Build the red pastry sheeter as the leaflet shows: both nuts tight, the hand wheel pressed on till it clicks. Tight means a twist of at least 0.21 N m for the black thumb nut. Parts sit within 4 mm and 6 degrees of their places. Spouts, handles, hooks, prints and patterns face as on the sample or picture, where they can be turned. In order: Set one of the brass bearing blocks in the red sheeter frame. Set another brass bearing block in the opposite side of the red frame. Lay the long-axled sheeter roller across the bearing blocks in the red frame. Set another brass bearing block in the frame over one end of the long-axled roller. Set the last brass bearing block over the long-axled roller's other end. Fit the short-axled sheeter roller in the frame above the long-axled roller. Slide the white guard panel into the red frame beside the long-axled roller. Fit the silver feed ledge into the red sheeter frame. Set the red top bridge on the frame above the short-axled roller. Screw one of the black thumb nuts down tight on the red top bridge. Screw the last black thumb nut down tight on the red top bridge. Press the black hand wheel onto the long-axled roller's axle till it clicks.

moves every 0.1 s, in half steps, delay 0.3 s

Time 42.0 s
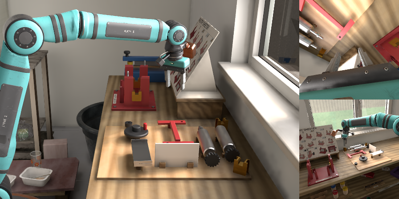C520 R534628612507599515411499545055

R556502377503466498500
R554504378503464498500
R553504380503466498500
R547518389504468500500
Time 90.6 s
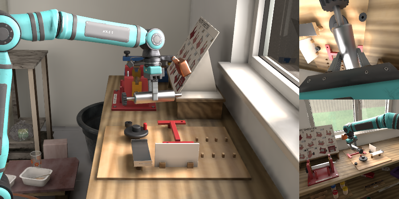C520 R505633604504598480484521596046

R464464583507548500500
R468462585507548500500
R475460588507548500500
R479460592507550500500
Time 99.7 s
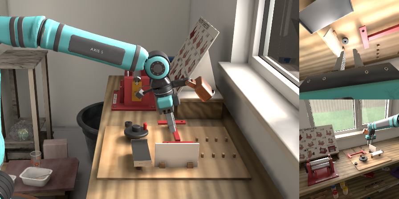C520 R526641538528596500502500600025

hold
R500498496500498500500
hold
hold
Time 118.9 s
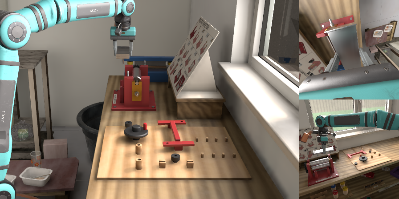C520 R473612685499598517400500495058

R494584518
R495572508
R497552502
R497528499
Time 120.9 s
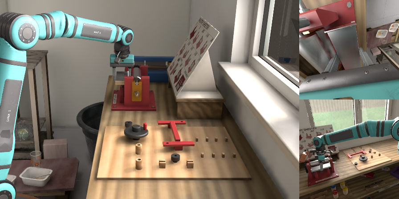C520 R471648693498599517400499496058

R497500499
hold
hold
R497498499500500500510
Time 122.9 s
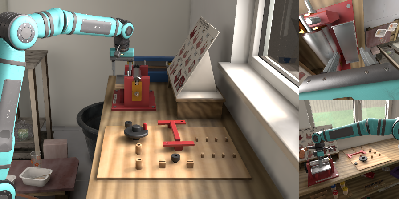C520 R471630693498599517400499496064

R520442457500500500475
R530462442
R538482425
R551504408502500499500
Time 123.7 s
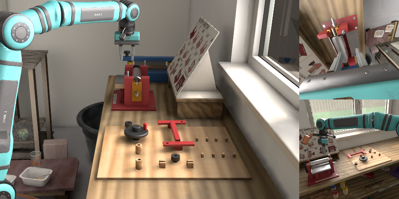C520 R481617675498598518400499496039

R564538386
R564538386
R563536384500500500500
R563538384
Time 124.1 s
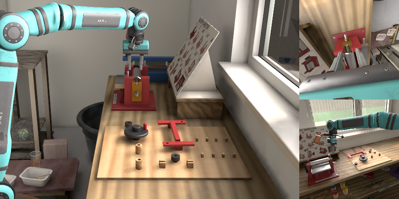C520 R491623658498598519400499495039

R564538383502498499500
R563538384
R563538384
R564538386
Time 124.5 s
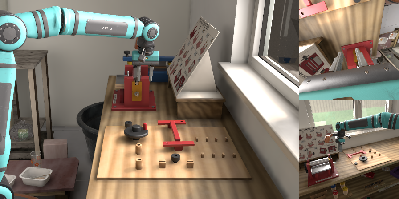C520 R501630638498598519400499494039

R565538385
R565538385499498498500
R563538384
R563538384
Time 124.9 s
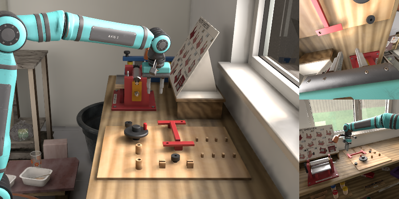C520 R512637619498598520400499494039

R560540388
R551548408502500499500
R538556432
R520552460
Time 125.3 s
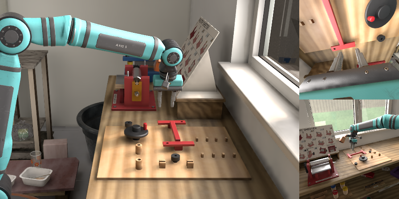C520 R523644599498598520400500493039

R508542479
R500524493
hold
hold
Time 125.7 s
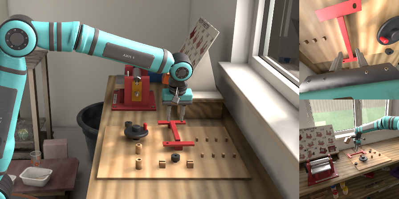C520 R529654588498598521400500493039

hold
R499510498
R499524498
R499536498
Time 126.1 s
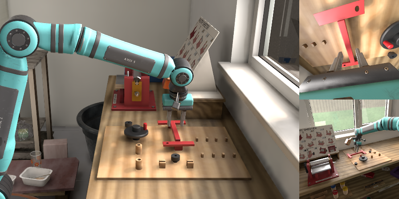C520 R529655587498598521400500493039

R497538499
R497532499
R497522499
hold
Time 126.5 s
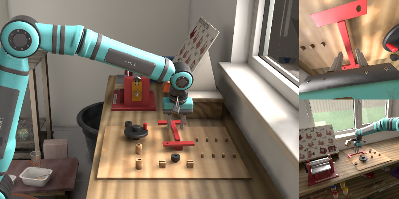C520 R530661587498598521400500493039

hold
hold
R497498499500500500461
hold
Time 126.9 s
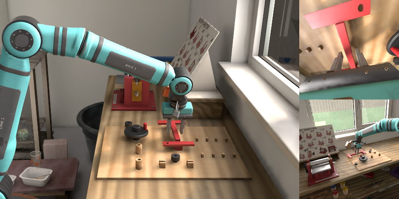C520 R530664587499598521400500493039

hold
hold
hold
hold
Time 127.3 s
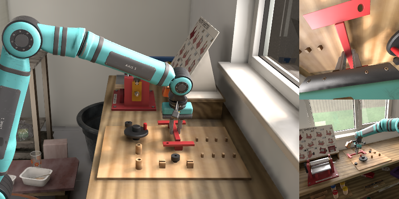C520 R529664587498598521400500493019

R497478499
R497458499
R497428502
R494408509
R491396515
R487398524
R485406533500502500500
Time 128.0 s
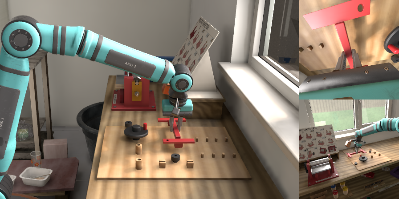C520 R529656588498598521400500493019

R482416544
R475422558
R469426571
R461434585
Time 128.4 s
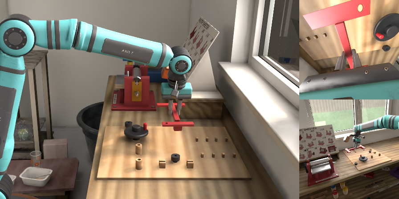C520 R527642592498598521400500493019

R458444596
R454454608
R452458616
R450462620
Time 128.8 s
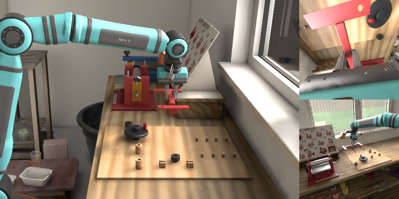C520 R523631605498598520400500494019

R448464621502502499500
R448464621
R448464621
R449464623
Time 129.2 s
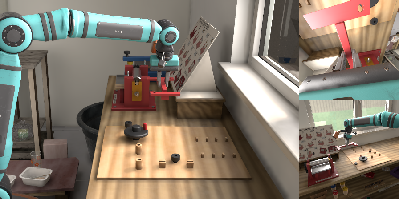C520 R514625627499598520400500494019

R449464623
R449464623
R448462621
R448462621
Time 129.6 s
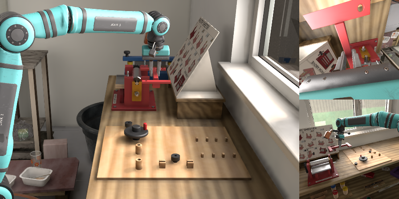C520 R507620646499598520400500495019

R448464621
R450464620503502501500
R450470618
R456486607
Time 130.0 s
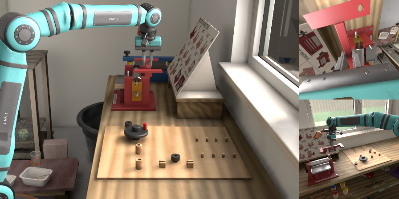C520 R498614669499598520400500495019

R462504591
R471530567
R481546545
R488548522
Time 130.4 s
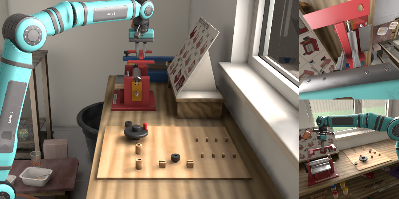C520 R491612688499598521400500496019

R494538509
R496520500
R497504499
hold
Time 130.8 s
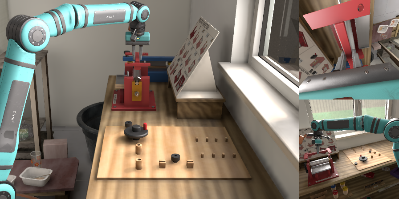C520 R489621694499598521400500496019

hold
R498500497
R498508497499500503500
R496514498
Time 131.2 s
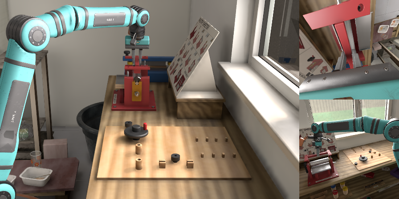C520 R489622694499598521400500496019

R496514498
R496512498
R496512498
R499516498
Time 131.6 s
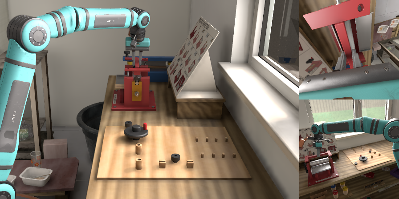C520 R489625694498598521400498496019

R499518498
R499516498
R496510498
hold
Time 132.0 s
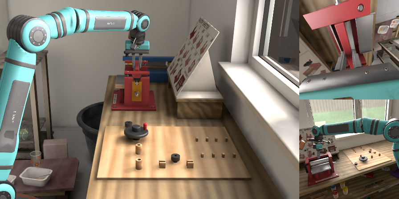C520 R489629694498598521400498496019

hold
hold
hold
R497498499500500500510
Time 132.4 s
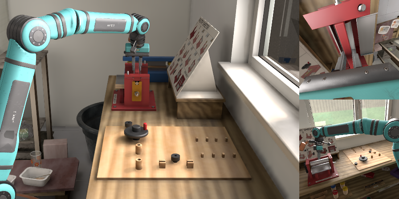C520 R489631694498598521400499496019

hold
hold
hold
hold
R497496499
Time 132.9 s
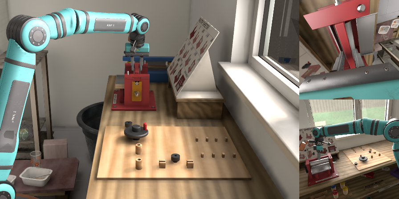C520 R489631694498598521400499496029

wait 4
R499478498
R499456498
R497432495500498500500
R495420489500496500500
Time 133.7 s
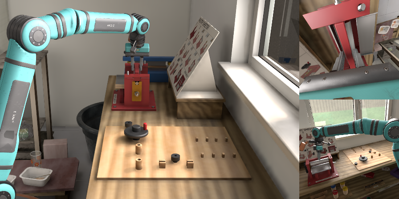C520 R489631694498598521400499496029

R495422480500494500500
R496434470500490500500
R496454455497484499500
R494472440494478499520
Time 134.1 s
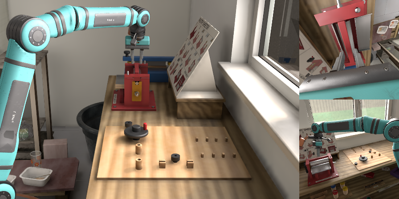C520 R489619693498598521400499494029

R493498420493470497500
R491518402492464498500
R490540389492460498500
R490552381492458498500
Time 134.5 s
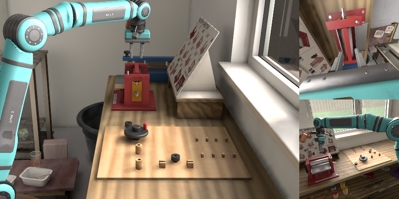C520 R488614682496598518402499480049

R491560379492456495500
R490560377492454495500
R490562377492454495500
R492562376491456494500
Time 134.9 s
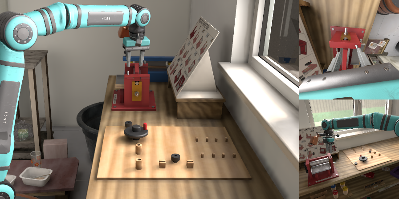C520 R486623662494599512410500456049

R492562376491456494500
R492560376491456494500
R493560378491454494500
R493560378493454493500
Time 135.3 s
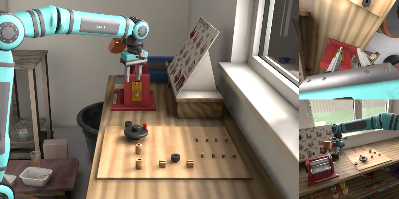C520 R485633644494600507423500436049

R494562379495456491500
R494562384495458491500
R494568403496464493500
R494568429497474495500
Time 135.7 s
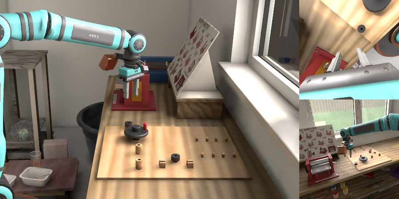C520 R484644623497600503443500418049

R495560458496484498500
R497544480
R498524492
R498510497
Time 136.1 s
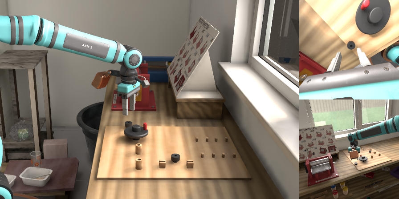C520 R483656610500600501459500409049

hold
hold
R499510498
R499522498502498499500
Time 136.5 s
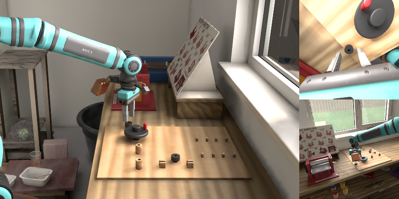C520 R483659609500600500459500409049

R499534498
R499536498
R497532499
R497522499
R497512499
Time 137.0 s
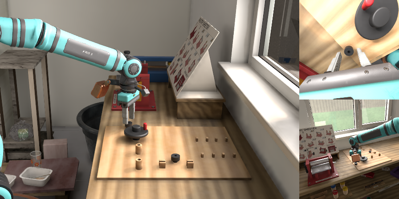C520 R483663609500600500460500408049

hold
hold
R499496498500500500460
R499496498500500500460
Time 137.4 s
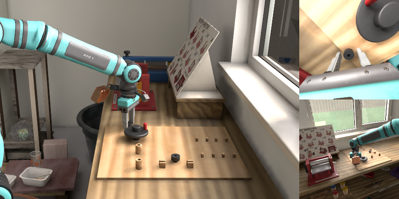C520 R483667609500600500460500408049

R497496499500500500464
hold
hold
hold
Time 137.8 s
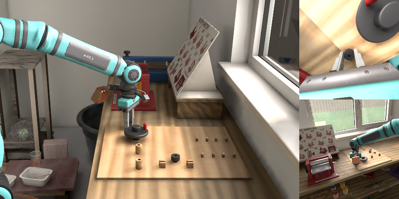C520 R483667609500600500460500408029

R498480501
R499460506500496500500
R496436524500488500500
R493422546500478500500
R492418571500466500500
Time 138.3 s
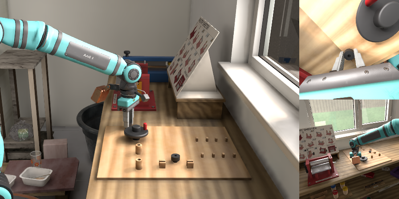C520 R483665609500600500461500408029

R492418587500458500500
R490420595500454500500
R490420598500454500500
R488420599500452500500
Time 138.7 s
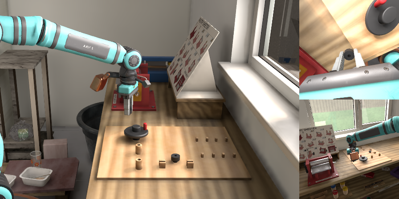C520 R482652619500600500477500403029

R490420598502452499500
R490422598502452499500
R490422598502452499500
R488422599500452500500
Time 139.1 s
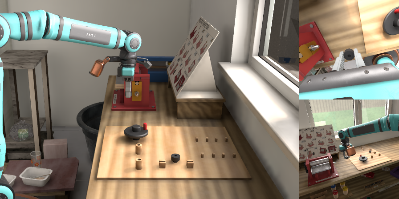C520 R481639636500600500505500400029

R489422601500452500500
R490422598500454500500
R489428593501456502500
R492454578501462502500
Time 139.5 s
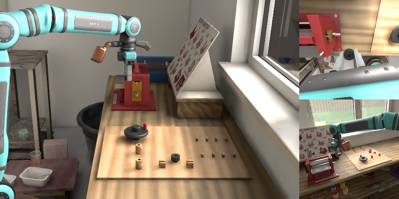C520 R480626653500600500533500405029

R493486558502472499500
R495512534502484499500
R495522515502492499500
R498516504
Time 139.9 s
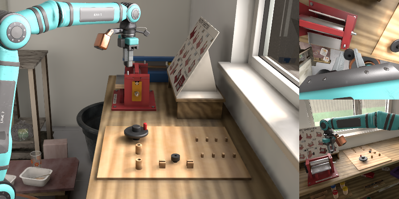C520 R479618667499600500554500416029

hold
hold
R497498499
hold
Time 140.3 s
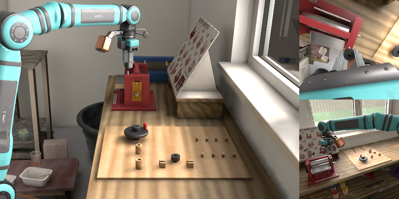C520 R479621669500600500556500417029

hold
R497504499
R500510500
R500514500
R499514498
R497512499
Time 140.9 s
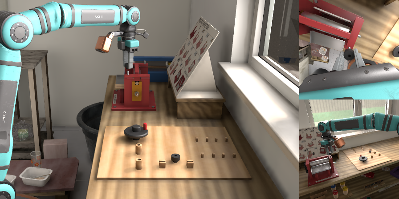C520 R479622669500600500556500417029

R497508499
R497504499
hold
hold
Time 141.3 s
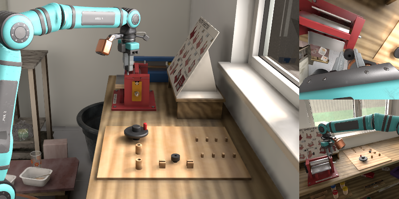C520 R480625669500600500556500417029

hold
R497504499
R497510499499508498500
R497510499500546500500
R499504498500590500500
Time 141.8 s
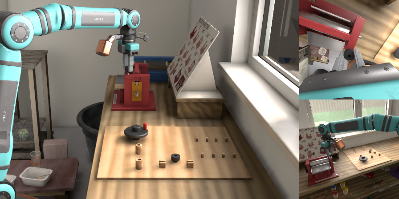C520 R480625669500600500556500417029

R499500498500622500500
R499498498500636500500
R499498498500640500500
R499498498500642500500
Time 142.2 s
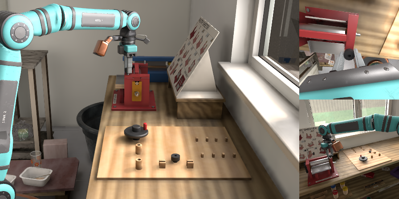C520 R479627669500600500519500402029

R498498497500642500500
R498498497500640500500
R496498498500640500500
R496498498500640500500
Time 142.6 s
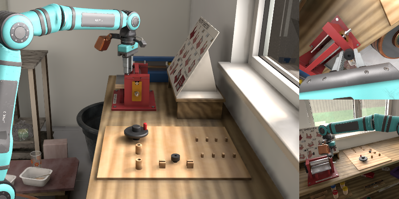C520 R479627669500600500440500420029

R496498498500640500500
R496498498500640500500
R496498498500640500500
R497498499502640499500
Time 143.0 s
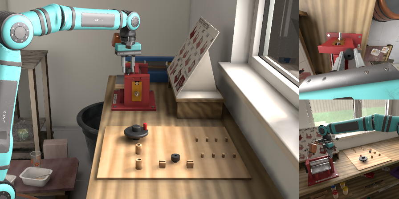C520 R479627669500600500401500489029

R497498499502642499500
R497498499502642499500
R497498499502640499500
R497498499502640499500
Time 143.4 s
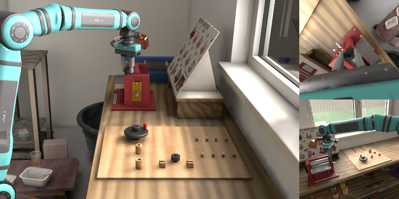C520 R479627669500600500425500566029

R497498499502640499500
R497498499502640499500
R497498499502640499500
R497498499502640499500
